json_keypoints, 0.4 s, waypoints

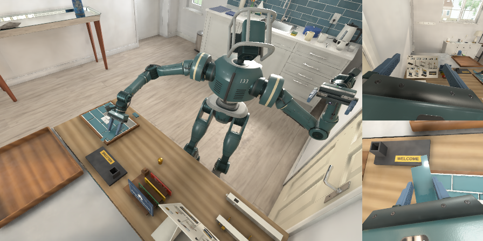R 545 -514 90, 60 0 -80, -1 -100 0, 49. L 323 380 548, 95 -32 -7, -32 -93 -18, 110. Base. Camera 1057 99 936, -66 -26 -70, -45 89 9
{"right": {"points": [473.3, -513.9, 186.7, 545.2, -479.8, 90.5, 544.6, -549.1, 90.4]}, "left": {"points": [209.8, 417.9, 556.3, 302.2, 319.5, 536.2, 344.4, 440.2, 559.7]}, "base": [0.0, 0.0, 0.000]}

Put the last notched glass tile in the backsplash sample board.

{"right": {"points": [451.0, -506.4, 186.7, 528.3, -516.1, 90.7, 498.2, -568.1, 90.4]}, "left": {"points": [210.1, 418.0, 556.1, 302.5, 319.6, 535.9, 344.7, 440.3, 559.5]}, "base": [0.0, 0.1, 0.000]}
